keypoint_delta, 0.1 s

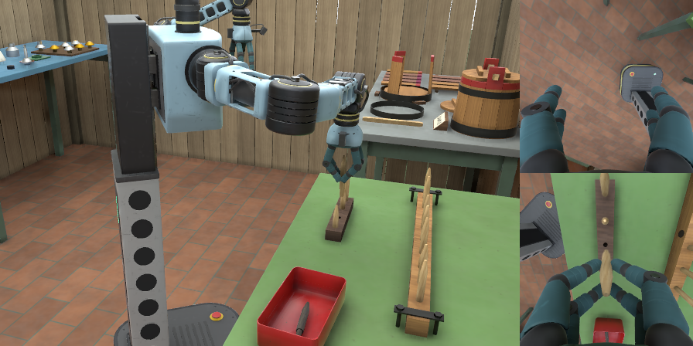R 210 487 1182, 1 100 1, 95 0 -30, 9, tips 19 -13 131, 19 13 131, -19 8 129, -19 -6 129. L -60 337 1818, 0 100 0, 31 0 -95, 112, tips 19 66 131, 19 -66 131, -19 -66 131, -19 66 131. Base. Camera 642, 1 38 93, 100 -1 0

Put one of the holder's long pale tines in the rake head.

R536448498507500497489501502t500507497i500488495m500494497r500505497 L500500500
